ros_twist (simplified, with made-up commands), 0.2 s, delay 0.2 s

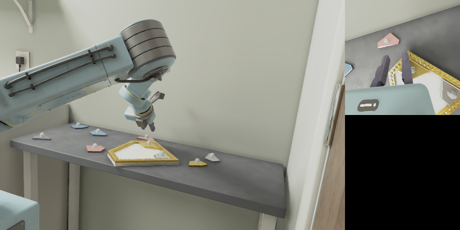R 638 -172 72, 67 -4 -74, -7 -100 0, 28. Camera -265 -555 329, 93 31 -20, 34 -94 9

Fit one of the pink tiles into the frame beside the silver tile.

twist: {linear: {x: 0.093, y: 0.050, z: -0.053}, angular: {x: 0.00, y: -0.07, z: 0.34}}
gripper: {position: 0.028}
